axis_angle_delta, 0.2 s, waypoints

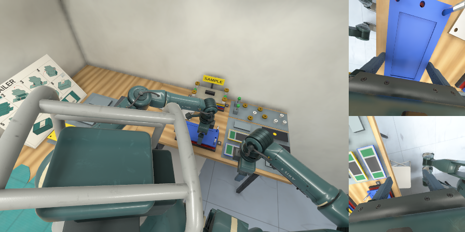R 356 -249 998, 1 -2 -100, -99 -12 -1, 80. L 518 -53 898, 1 1 -100, 99 11 1, 108. Base. Camera -7 -118 1654, 58 25 -77, 42 -91 2

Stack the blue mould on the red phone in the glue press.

right position: -0.1 0.0 0.0
left position: 0.0 0.0 -0.8; rotation: -0.55 0.67 0.49 0.8; gripper: 9.9
base: 0.0 0.0 0.0
